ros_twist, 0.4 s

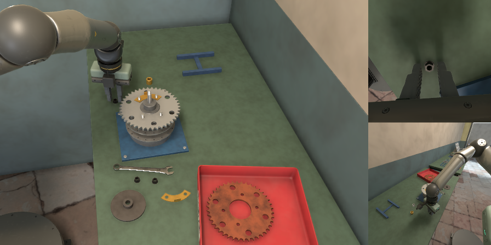R 487 167 22, 0 0 -100, 95 -30 0, 22. Camera 487 -669 777, 18 66 -73, 97 -22 4

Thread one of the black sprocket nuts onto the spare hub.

twist: {linear: {x: 0.000, y: 0.000, z: -0.012}, angular: {x: 0.00, y: 0.00, z: 0.02}}
gripper: {position: 0.000}
